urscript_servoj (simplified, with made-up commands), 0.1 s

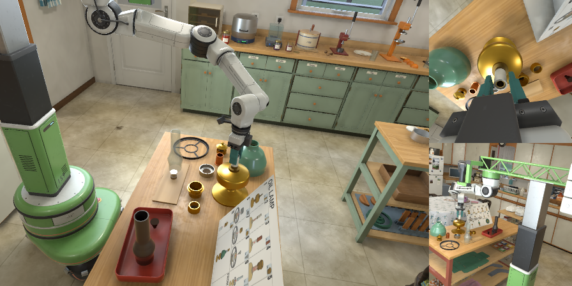R joints -7 84 117 57 -100 -65 -25, 874 -230 192, 0 0 -100, -40 -92 0, 37. Torso joints 608. Base. Camera 783 -1097 840, 0 83 -56, 99 6 9
servoj([-0.1276, 1.4640, 2.0365, 0.9950, -1.7431, -1.1273, -0.4427])
rq_move(156)
set_torso([0.608])
set_base([0.000, 0.000, 0.0000])

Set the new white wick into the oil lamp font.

servoj([-0.1278, 1.4641, 2.0359, 0.9945, -1.7426, -1.1274, -0.4414])
rq_move(136)
